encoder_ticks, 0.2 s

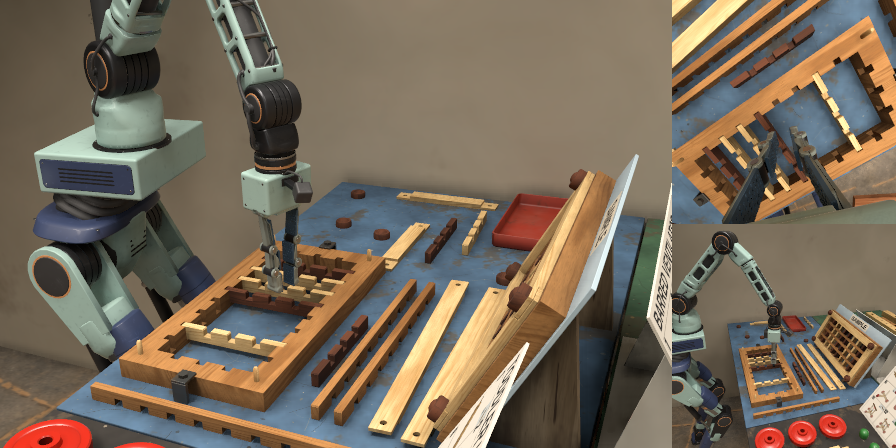R joints 26 35 -4 113 4 33 -9, 420 -225 91, 0 0 -100, -42 -91 0, 22. Torso joints 356. Base. Camera 871 -1296 658, -29 88 -38, 95 30 -3
2348,2444,1998,3329,2098,2422,1951,22,356,0,0,2048

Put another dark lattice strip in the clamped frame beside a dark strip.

2251,2446,1971,3327,2127,2425,2101,22,356,0,0,2048
